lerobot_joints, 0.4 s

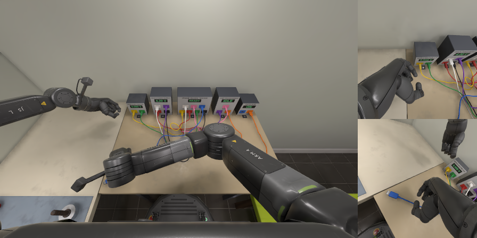R joints 60 -13 -96 100 -154 86 -95, 251 241 840, -11 9 -99, 87 49 -5, 5, tips 17 33 106, 18 61 108, 6 43 74, -10 40 66, -22 39 59. L joints 101 69 -119 99 -73 35 -134, 482 288 912, -16 -65 -74, -93 -16 34, 8, tips 18 -30 107, 18 -64 108, 7 -43 74, -10 -40 66, -21 -39 59. Torso joints 300. Base. Head 0 50. Camera 85 4 1384, 61 0 -79, 0 -100 0
{"right_j1.pos": 60.2, "right_j2.pos": -13.1, "right_j3.pos": -95.8, "right_j4.pos": 99.5, "right_j5.pos": -153.5, "right_j6.pos": 85.6, "right_j7.pos": -95.0, "right_grip.pos": 5, "right_thumb_x.pos": 17.5, "right_thumb_y.pos": 32.6, "right_thumb_z.pos": 106.0, "right_index_x.pos": 17.9, "right_index_y.pos": 61.4, "right_index_z.pos": 107.7, "right_middle_x.pos": 6.2, "right_middle_y.pos": 43.2, "right_middle_z.pos": 74.1, "right_ring_x.pos": -9.7, "right_ring_y.pos": 40.0, "right_ring_z.pos": 65.9, "right_little_x.pos": -21.6, "right_little_y.pos": 39.5, "right_little_z.pos": 59.3, "left_j1.pos": 101.0, "left_j2.pos": 69.3, "left_j3.pos": -118.6, "left_j4.pos": 98.6, "left_j5.pos": -72.6, "left_j6.pos": 34.8, "left_j7.pos": -134.0, "left_grip.pos": 8, "left_thumb_x.pos": 17.8, "left_thumb_y.pos": -30.3, "left_thumb_z.pos": 106.5, "left_index_x.pos": 17.6, "left_index_y.pos": -63.7, "left_index_z.pos": 107.9, "left_middle_x.pos": 6.6, "left_middle_y.pos": -43.0, "left_middle_z.pos": 73.8, "left_ring_x.pos": -9.8, "left_ring_y.pos": -39.8, "left_ring_z.pos": 66.1, "left_little_x.pos": -21.1, "left_little_y.pos": -39.3, "left_little_z.pos": 59.2, "t1.pos": 300.1, "forward.pos": 0.0, "left.pos": 0.0, "turn_left.pos": 0.0, "pan.pos": 0.1, "tilt.pos": 50.0}

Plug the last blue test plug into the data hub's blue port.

{"right_j1.pos": 56.6, "right_j2.pos": -14.7, "right_j3.pos": -95.2, "right_j4.pos": 96.6, "right_j5.pos": -154.8, "right_j6.pos": 82.0, "right_j7.pos": -102.6, "right_grip.pos": 5, "right_thumb_x.pos": 17.4, "right_thumb_y.pos": 32.2, "right_thumb_z.pos": 106.0, "right_index_x.pos": 17.9, "right_index_y.pos": 61.1, "right_index_z.pos": 107.6, "right_middle_x.pos": 6.2, "right_middle_y.pos": 43.2, "right_middle_z.pos": 74.2, "right_ring_x.pos": -9.8, "right_ring_y.pos": 39.9, "right_ring_z.pos": 65.9, "right_little_x.pos": -21.5, "right_little_y.pos": 38.8, "right_little_z.pos": 59.3, "left_j1.pos": 100.8, "left_j2.pos": 69.2, "left_j3.pos": -118.7, "left_j4.pos": 98.5, "left_j5.pos": -72.6, "left_j6.pos": 34.7, "left_j7.pos": -134.0, "left_grip.pos": 8, "left_thumb_x.pos": 17.4, "left_thumb_y.pos": -29.5, "left_thumb_z.pos": 106.4, "left_index_x.pos": 17.0, "left_index_y.pos": -64.3, "left_index_z.pos": 107.8, "left_middle_x.pos": 6.5, "left_middle_y.pos": -43.1, "left_middle_z.pos": 73.3, "left_ring_x.pos": -9.8, "left_ring_y.pos": -39.8, "left_ring_z.pos": 65.8, "left_little_x.pos": -20.9, "left_little_y.pos": -39.4, "left_little_z.pos": 59.3, "t1.pos": 300.8, "forward.pos": 0.0, "left.pos": 0.0, "turn_left.pos": 0.0, "pan.pos": 0.1, "tilt.pos": 50.0}
